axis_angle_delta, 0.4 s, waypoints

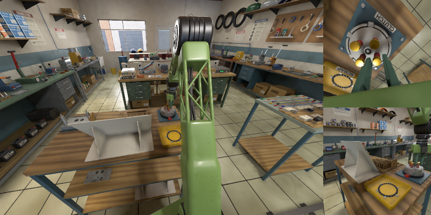R 776 -236 95, 0 0 -100, 62 -78 0, 28. Base. Head -22 32. Camera 23 161 623, 78 -31 -54, -37 -93 0

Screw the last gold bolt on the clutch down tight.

position: 0.0 0.0 0.0; rotation: -0.01 0.01 1.00 38.3
base: 0.0 0.0 0.0
